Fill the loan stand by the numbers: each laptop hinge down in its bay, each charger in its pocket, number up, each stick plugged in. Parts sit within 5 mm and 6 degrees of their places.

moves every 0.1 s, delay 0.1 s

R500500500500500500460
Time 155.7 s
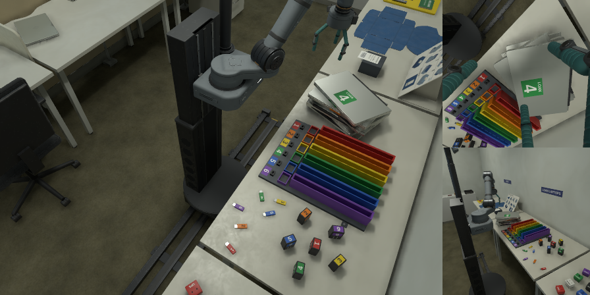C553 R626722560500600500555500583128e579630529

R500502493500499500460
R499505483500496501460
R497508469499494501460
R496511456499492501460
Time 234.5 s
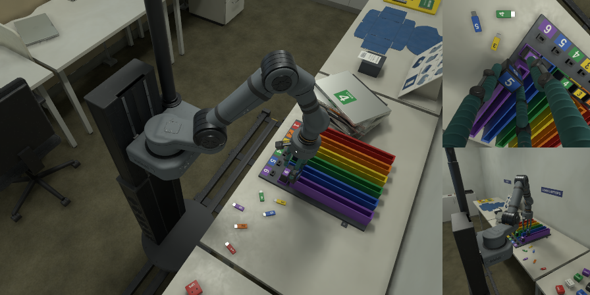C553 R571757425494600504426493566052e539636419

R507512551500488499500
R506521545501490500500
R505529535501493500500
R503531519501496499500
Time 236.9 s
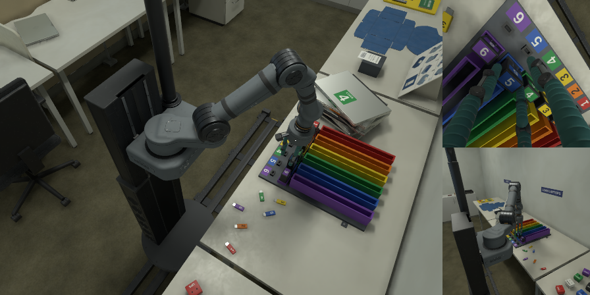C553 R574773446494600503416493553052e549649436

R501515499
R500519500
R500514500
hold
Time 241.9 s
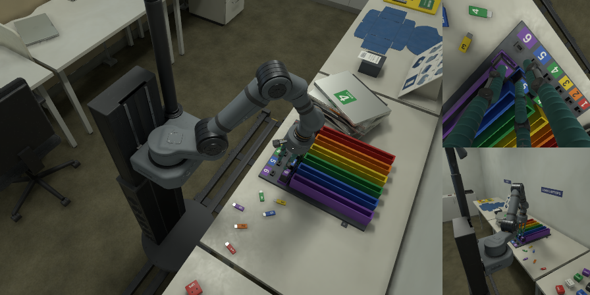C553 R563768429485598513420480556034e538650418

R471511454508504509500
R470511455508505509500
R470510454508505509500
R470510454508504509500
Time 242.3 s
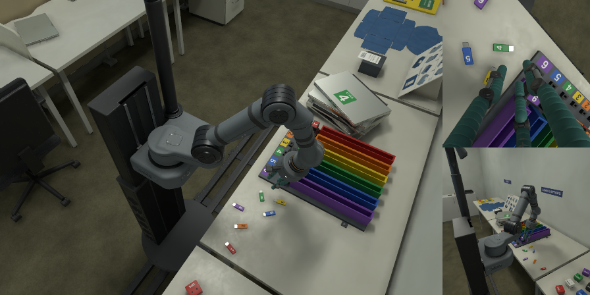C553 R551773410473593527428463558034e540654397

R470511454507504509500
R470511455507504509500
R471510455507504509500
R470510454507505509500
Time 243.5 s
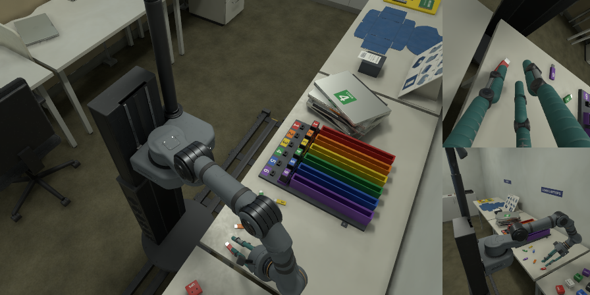C553 R513785351452562562462422549034e524695336

R493503489501500502500
hold
hold
hold
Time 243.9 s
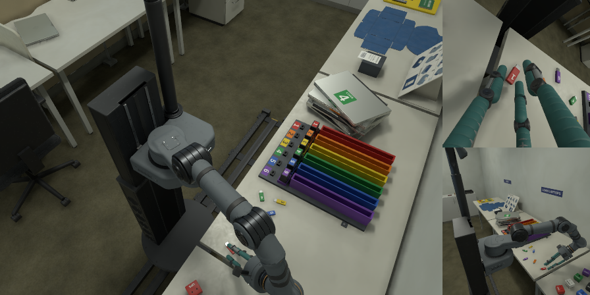C553 R511786349451560563463420548034e522699334

hold
R501507506500499500500
R501513512501498500500
R501516512
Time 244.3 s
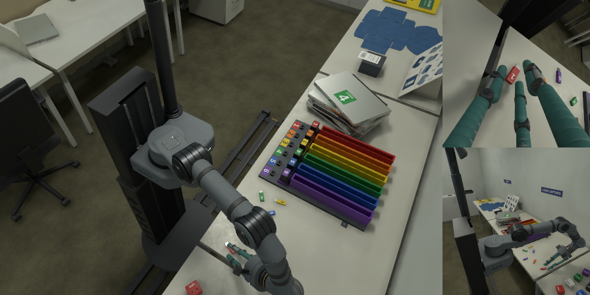C553 R511789351450560562462420547034e524700335

R501515507500499500500
R500510503
hold
hold
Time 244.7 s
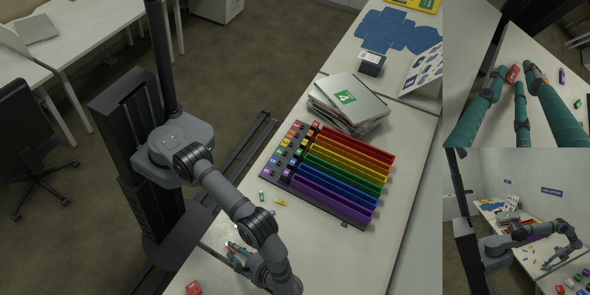C553 R511792353449560562462420546034e525703336

R500504500500500500466
hold
hold
hold
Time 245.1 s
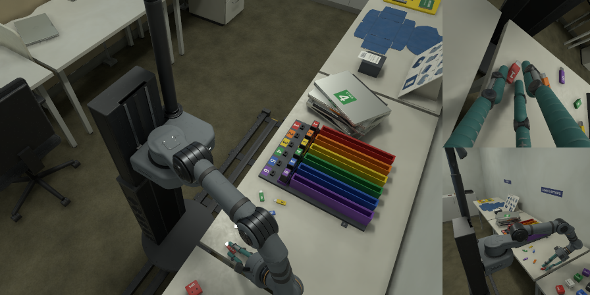C553 R512793353449560562462420546022e525703336

hold
hold
hold
hold
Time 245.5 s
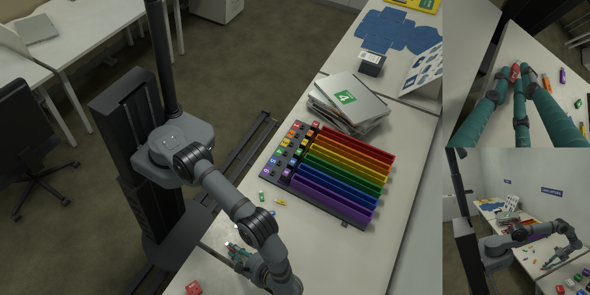C553 R511793353449560562462420546021e525703336

hold
hold
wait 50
R500491502499500499500
R502481506498500498500
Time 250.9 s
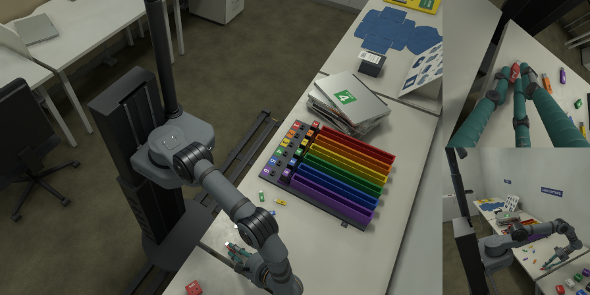C553 R511792353450560562462420546021e525701336

R510479518496499496500
R517483531495498494500
R523485540493498492500
R525486544492499490500
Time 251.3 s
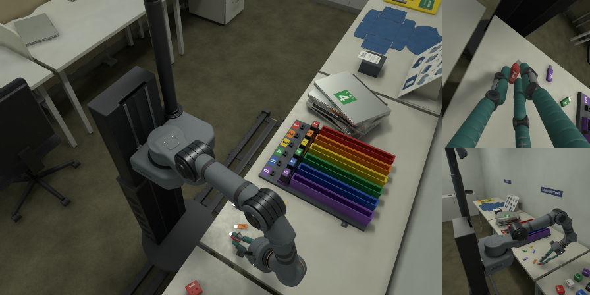C553 R519783368456571554452430553021e530682346

R525487546492499490500
R525487546492498490500
R526488545492498490500
R526489546492498489500
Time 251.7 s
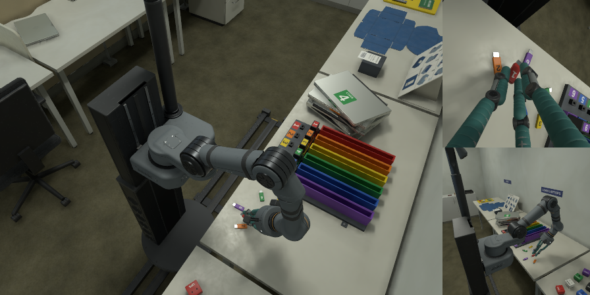C553 R529779385465583544442444559021e535664367

R525490546492499489500
R525492546492499490500
R526495546492498490500
R527497546492498490500
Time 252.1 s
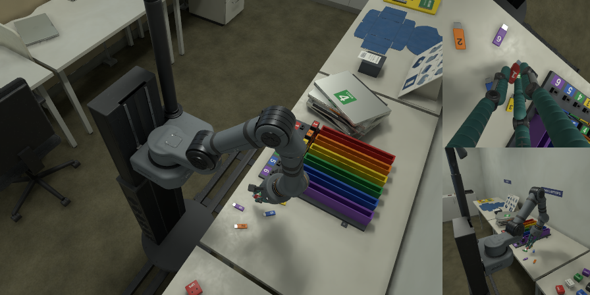C553 R540775405478592531433462564021e536652390

R527498547492498489500
R526499547492498489500
R526499547491498489500
R526499546492498490500
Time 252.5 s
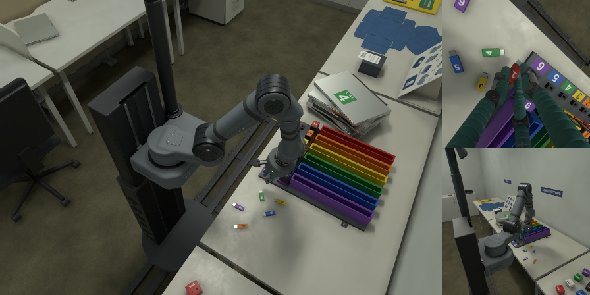C553 R552775426492598518427482566021e535648413

R527500547492498490500
R527500546491498489500
R526500545491499489500
R525499545492499489500
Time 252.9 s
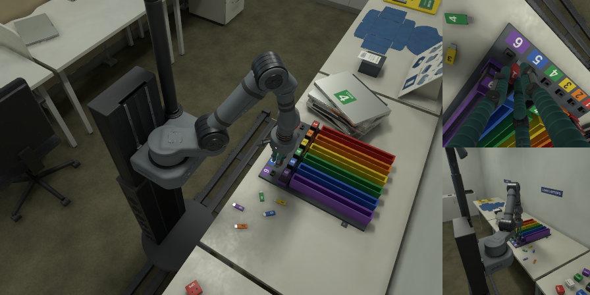C553 R565775448508600503423504564021e534647437

R524499544492499490500
R525499544492498490500
R526499544491499489500e486513558
R527499545490499489500e485517557
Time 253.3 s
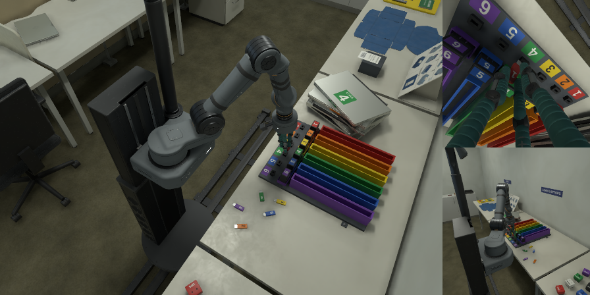C553 R574775466521598494423520561021e531651461

R527498545490499489500
R529497545490498488500
R529498544491498488500
R528498546491499488500
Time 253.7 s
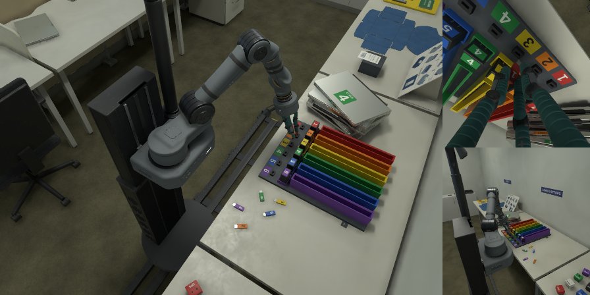C553 R585775486536591482426540555021e527661481

R527499546491499488500
R527501544491498489500
R522507534493498491500
R514513520495499494500
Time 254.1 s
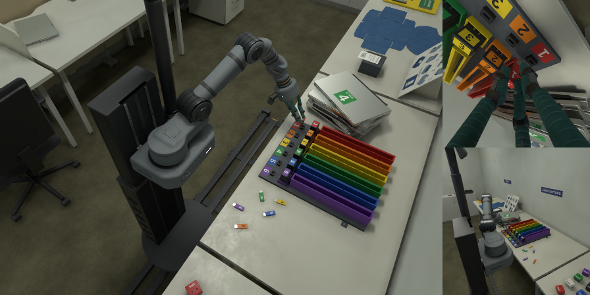C553 R596776505549582472432556547021e526676497

R507511508
hold
hold
hold
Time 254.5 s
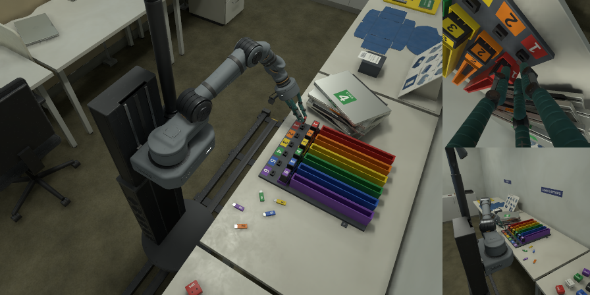C553 R597778507551581471433559545021e526680499

R501500499
hold
hold
hold
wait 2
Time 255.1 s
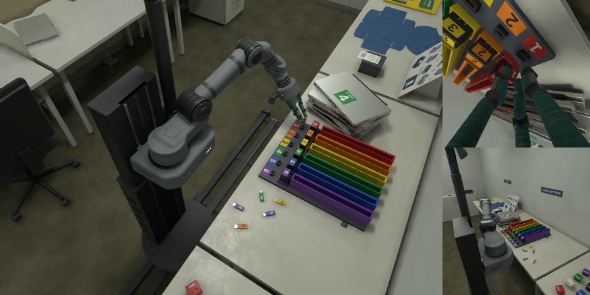C553 R598778507551581470433559545021e526680499

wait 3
R500501500500500499500
R500504500
R499507500
R499508500
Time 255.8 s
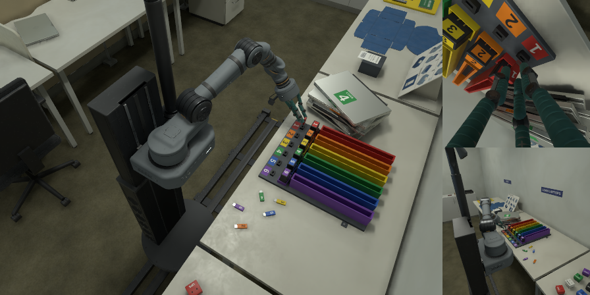C553 R598780507552580470434560545021e526681499

R500508500
R500506501
R500505500
R500505500
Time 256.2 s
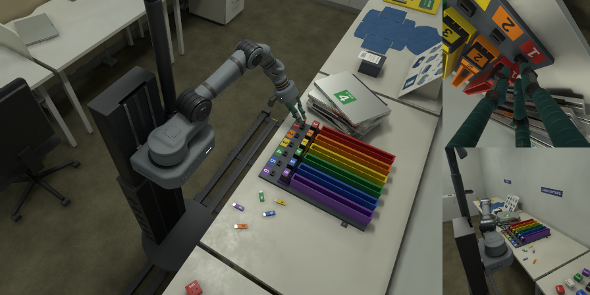C553 R598782507552580470434560545021e527683500

hold
hold
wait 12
R500505500
R501508499
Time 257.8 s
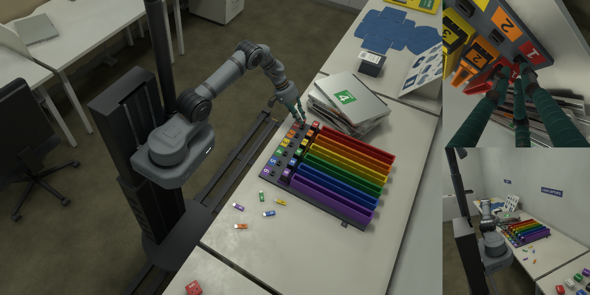C553 R598783507552580470434560545021e527684500

R501511499
R502512499
R502511498
R502509498
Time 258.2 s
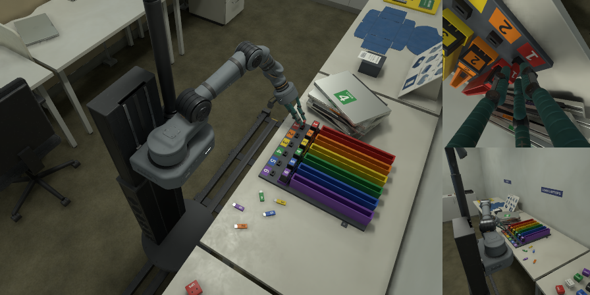C553 R598784507553579470435561545021e527685501

hold
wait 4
R501506499
R501504499
R500501499
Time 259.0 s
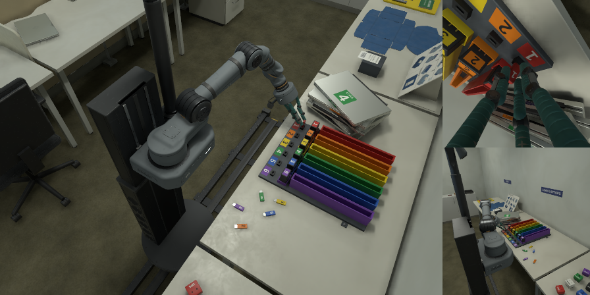C553 R598784507553579470434561545021e527685501

R500499499
hold
hold
hold
